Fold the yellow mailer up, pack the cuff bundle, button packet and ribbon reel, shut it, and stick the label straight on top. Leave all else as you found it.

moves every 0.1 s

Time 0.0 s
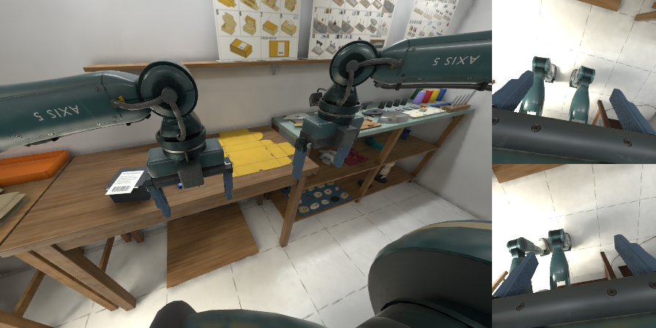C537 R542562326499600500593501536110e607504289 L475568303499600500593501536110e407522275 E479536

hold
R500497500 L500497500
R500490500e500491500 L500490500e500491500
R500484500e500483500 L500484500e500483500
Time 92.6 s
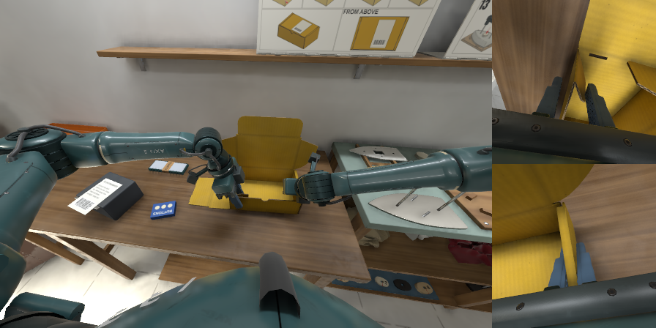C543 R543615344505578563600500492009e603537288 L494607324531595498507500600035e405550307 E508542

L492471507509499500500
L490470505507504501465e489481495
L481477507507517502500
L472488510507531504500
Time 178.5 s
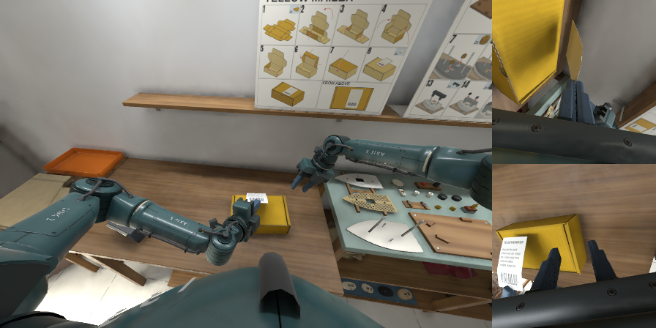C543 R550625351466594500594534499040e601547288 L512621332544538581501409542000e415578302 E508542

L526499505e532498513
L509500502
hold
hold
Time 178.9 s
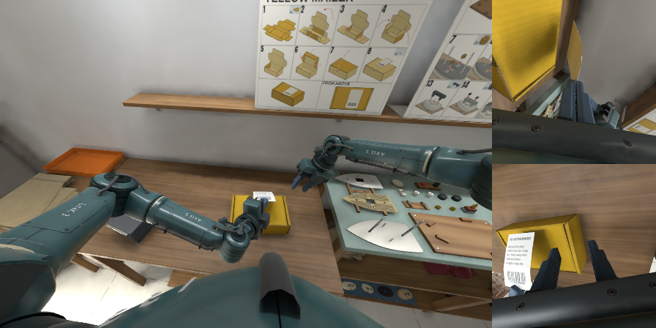C543 R550625351466594500594534499040e602548288 L516621333543538582500409542000e423577305 E508542

hold
hold
L500499499
hold
L500499499
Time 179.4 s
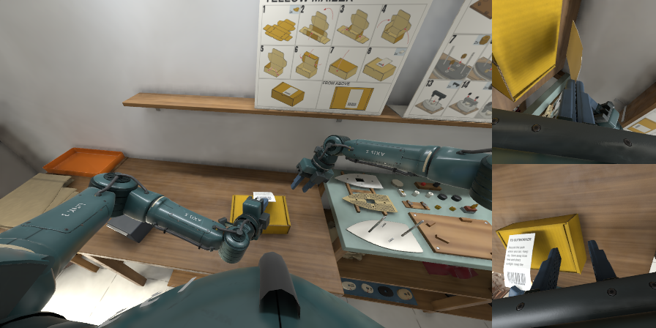C543 R550625351466594500594534499040e601548288 L516620332543538582500409542000e423577305 E508542

hold
hold
hold
R491501501500500498500 L502507499
R483502502500500496500 L503513498
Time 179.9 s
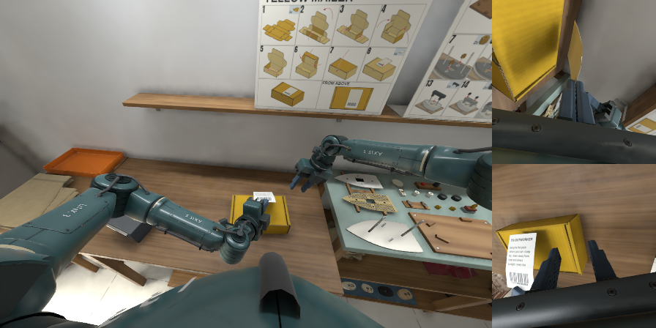C543 R547626351467595500595533499040e600547289 L516622332543538582500409542000e423578305 E508542

R479503502500500495500e483494511 L502514499
R480503502500500496500e482496512 L500512502
R480503502500500496500e482496510 L500511501
R480503502500500496500 L500511499
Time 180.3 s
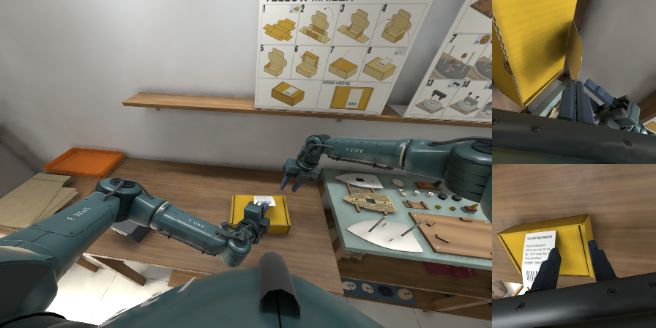C543 R539627352474596500596526499040e593546293 L517628332543538582500409542000e424581304 E508542

R479503501500500495500 L501510497
R480504501500500495500 L500511495
R480503502500500496500 L500510494
R479503502500500496500 L500510495
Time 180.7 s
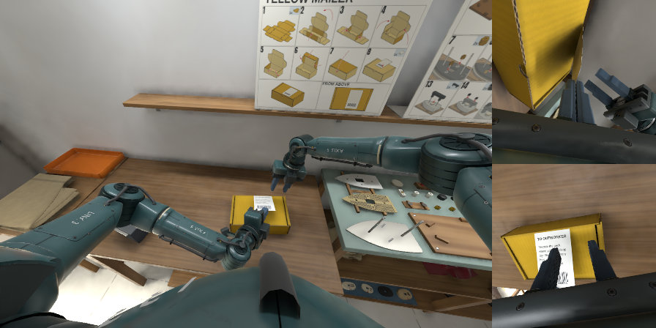C543 R531629353479598500598521499040e585546297 L517632330543538582500409542000e425583303 E508542

R476505502500500495500 L500511496
R474507502500499494500 L500511496
R476515499500500494500 L499511496
R480522496500500495500 L500510496
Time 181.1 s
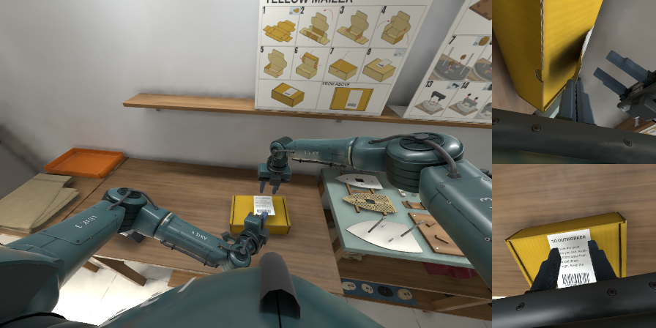C543 R520634353488599500599512499040e573548301 L517637329543538582500409542000e426586301 E508542

R488526495 L500510496
R495525495 L500508497500500500514
R500519496 L500505499
R500512499
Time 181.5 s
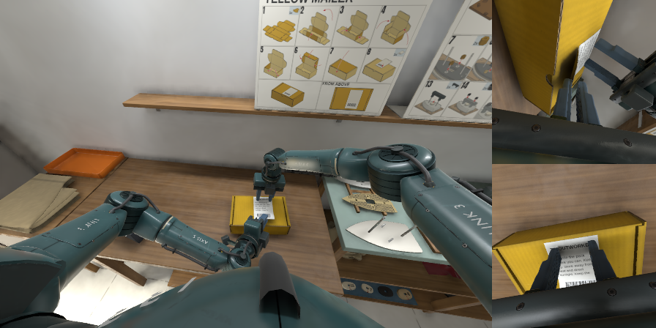C543 R518643351490599500599510500040e568554301 L517640328543538582500409542014e427588300 E508542

R500506500 L500499499
L500497498
L500497499
L500496498
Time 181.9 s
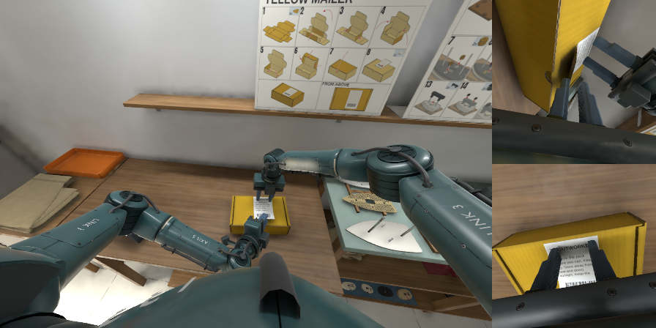C543 R518643351490600500600510499040e567554301 L517639327543538582500409542014e427587300 E508542

L500496490
L500496483498500500500
L500501479493500500500
L500506482487500500500
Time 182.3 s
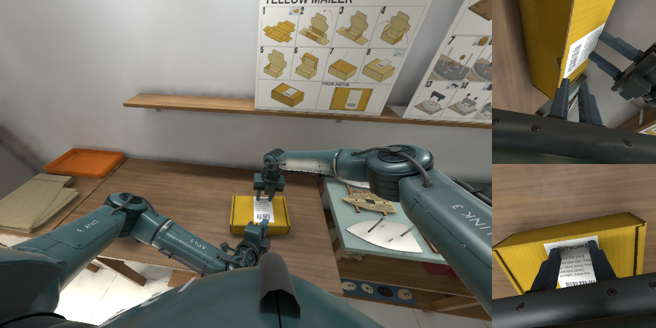C543 R518643351490600500600510499040e567554301 L517638320543544579500412548014e427588300 E508542

L500511486482500501500
L500514489481500501500
L500519495487500500500
L500521501494500500500
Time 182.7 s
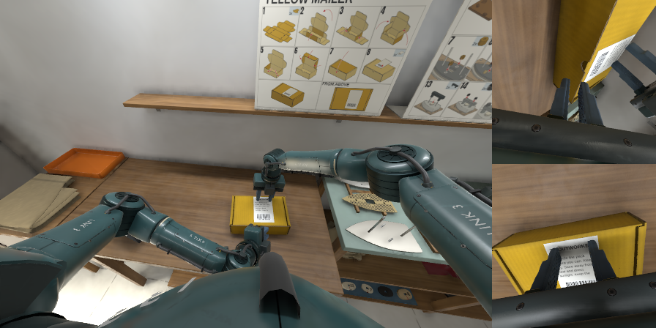C543 R518643351490600500600510499040e567554301 L517645316543560568500425566014e425588300 E508542

L500515507
L500506510499500500500
L500502508
hold
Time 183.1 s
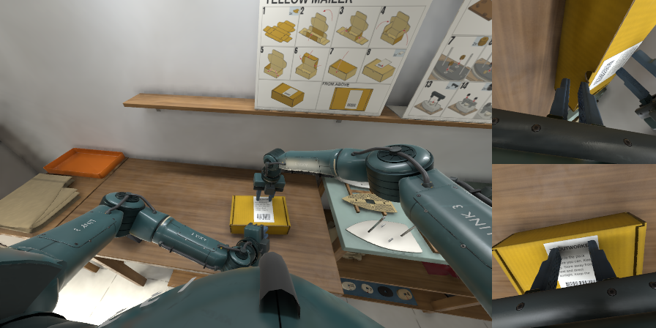C543 R518643352490600501600510500040e567554301 L517647319543561567501426567014e425588300 E508542

hold
R500504498
R500504491498500501500
R500503484495500501500
R499504478493500501500
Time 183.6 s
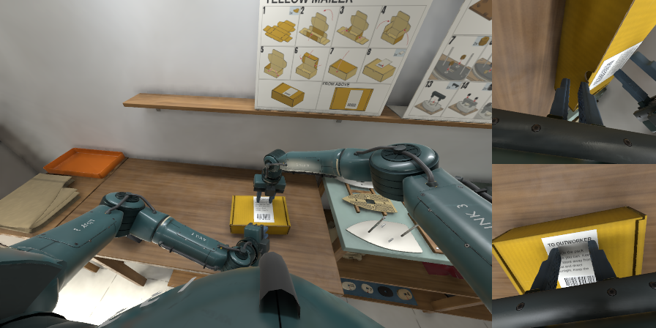C543 R518643348490599498600510500040e569554301 L517647319543561567501426567014e425588299 E508542

R499504478493500501500
R499504478493500501500
R500504477493500500500
R500503477493501500500
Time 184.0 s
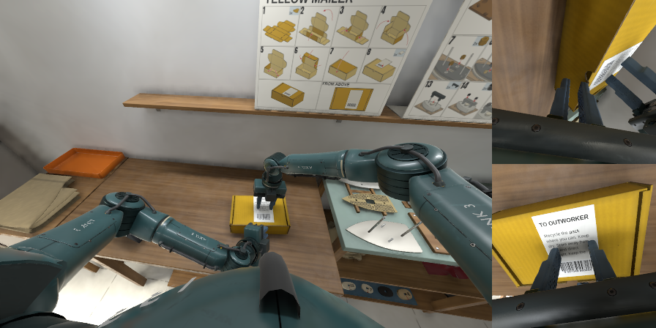C543 R518643341490599491600510499040e571553300 L517647319543561567500426567014e425588299 E508542

R500503478493501501500
R500503479493500501500
R499503479493500501500
R499503479493501501500
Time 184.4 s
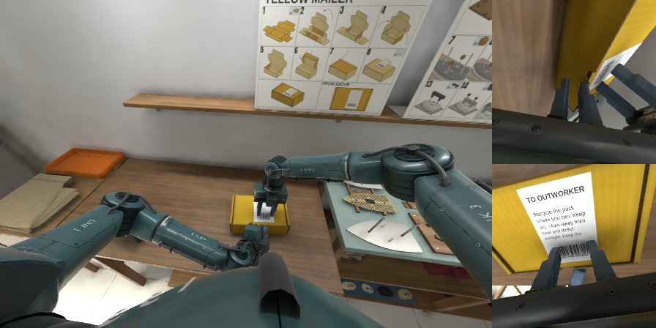C543 R518643333490598483599510498040e574553300 L517647319543561567500426567014e425588299 E508542

R499503480493501500500
R500503486495500500500
hold
R500502496
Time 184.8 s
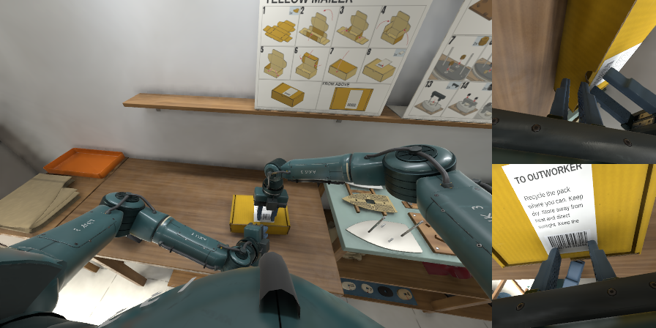C543 R518643329490597479600510498040e574553300 L517647319543561567500426567014e425588299 E508542

hold
R500500498 L500500500
R500490498 L498500494
R501479499499501501530 L495497489
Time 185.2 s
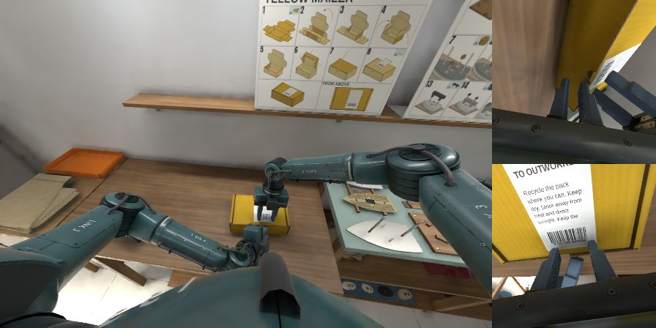C543 R518640328490597478599510498040e575553299 L516647317543561567500426567014e425588299 E508542

R503472501 L486487489
R508472501500500500500 L477478495500500500540
R521476502 L469474502500500500540
R535482503 L464475507500500500540
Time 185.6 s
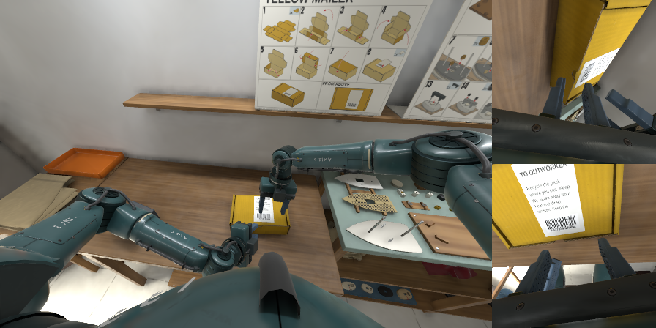C543 R524630329489597478599510497070e581546298 L506638316543561567500426567030e416583299 E508542

R543487503 L459477512500500500540
R544488503 L456479515500500500535
R544489502 L453481517
R544489502 L452481517
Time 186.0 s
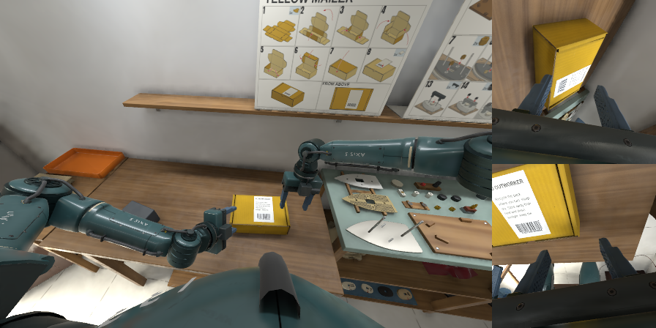C543 R543625330489597478599511497070e595542293 L486629322543561567500426567066e396570294 E508542

R544489503e523490485 L452481517
R544489503e521488485 L453481517
R544489503e520492485 L453481517
R541490502 L455483516
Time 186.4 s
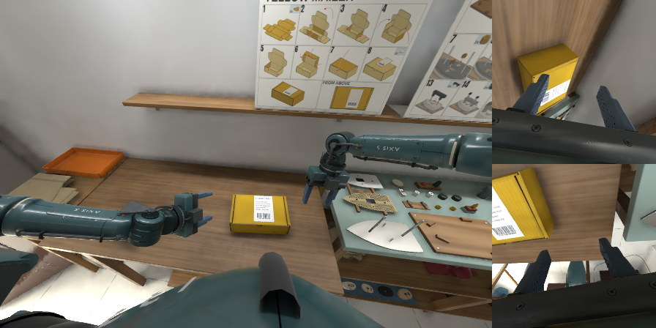C543 R562619331489597478599511497070e605538286 L466620329543561567500426567070e379555280 E508542

R526493502 L472488510
R510498501500500499500
hold
hold
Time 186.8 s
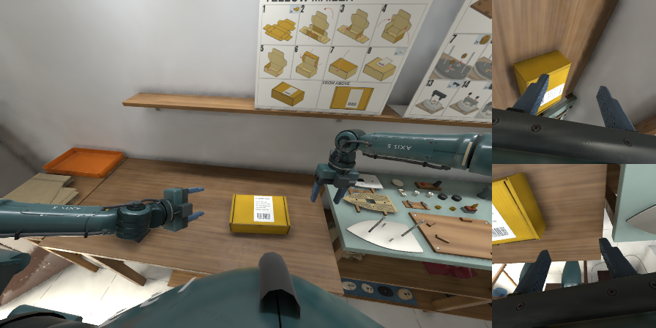C543 R566618332489597478599510497070e608537284 L462618330543561567500426567070e374551273 E508542

hold
hold
hold
hold
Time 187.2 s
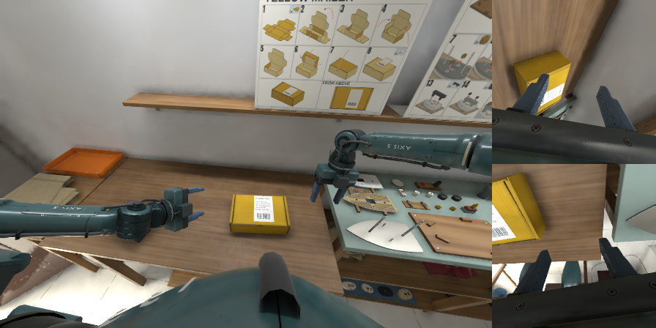C543 R566618332489597478599510497070e607537284 L462618330543560567500426567070e374551273 E508542

hold
hold
hold
hold
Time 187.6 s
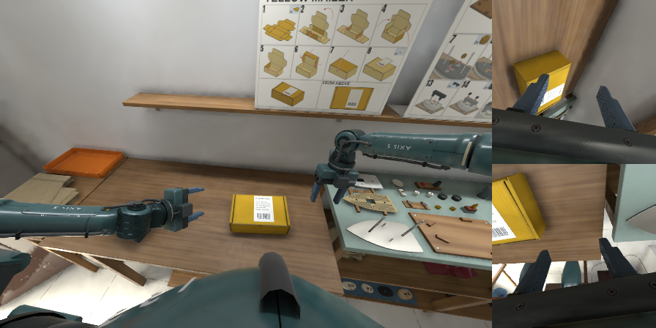C543 R566618332489597478599510497070e607537284 L462618330543561567500426567070e374551273 E508542

done
